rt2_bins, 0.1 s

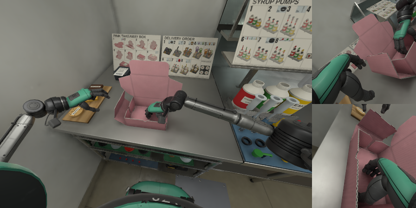R 445 67 23, 0 0 -100, 41 91 0, 59, tips 15 10 124, 21 84 125, 4 85 125, -12 85 122, -28 87 110. L 448 337 122, 44 -36 -82, -64 52 -57, 70, tips 15 -4 124, 24 -89 126, 6 -89 125, -10 -41 66, -21 -39 60. Base. Head 7 42. Camera 119 17 507, 67 8 -73, 12 -99 -1

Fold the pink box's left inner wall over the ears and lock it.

0 128 128 127 128 128 128 98 128 128 128 128 128 128 128 128 128 128 128 128 128 128 128 128 128 128 128 128 128 69 128 128 128 128 128 128 128 128 128 128 128 128 128 128 128 128 128 128 128 128
